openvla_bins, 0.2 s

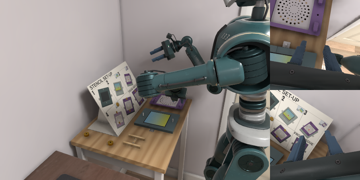R 108 -200 1207, -89 36 29, -16 -83 53, 46. L 245 59 1156, 27 50 83, 91 15 -39, 40. Base. Camera 674, -4 -90 -44

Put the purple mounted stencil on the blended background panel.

128 128 128 128 128 128 106 141 124 157 128 128 128 93 128 128 128
